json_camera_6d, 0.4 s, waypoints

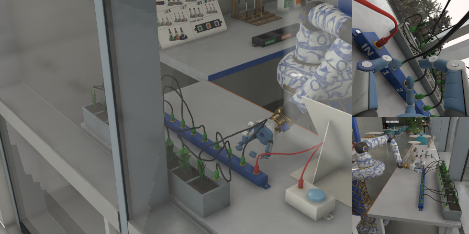R 215 100 1785, -72 47 -51, -66 -69 30, 41, tips 0 -29 133, 24 14 133, -25 14 133. Base. Camera 1013, -5 -88 -47
{"arm": {"position": [0.215, 0.100, 1.785], "rotation": [0.213, -0.553, -0.805, -0.663, -0.687, 0.297], "gripper": 0.041, "thumb": [0.000, -0.029, 0.133], "index": [0.024, 0.014, 0.133], "middle": [-0.025, 0.014, 0.133]}, "base": [0.000, 0.000, 0.000]}

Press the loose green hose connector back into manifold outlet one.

{"arm": {"position": [0.251, 0.054, 1.838], "rotation": [0.209, -0.553, -0.806, -0.665, -0.685, 0.297], "gripper": 0.042, "thumb": [0.000, -0.030, 0.133], "index": [0.026, 0.015, 0.133], "middle": [-0.026, 0.015, 0.133]}, "base": [0.000, 0.000, 0.000]}
